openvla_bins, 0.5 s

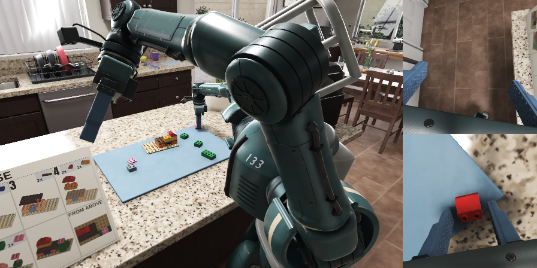R -16 -58 1443, -2 89 45, -10 -45 89, 47. L -188 -2 428, -32 94 -13, -40 -1 92, 110. Base. Camera 646, 1 -89 -46

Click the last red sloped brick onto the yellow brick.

128 134 131 128 128 128 110 128 128 128 128 128 128 255 128 128 128
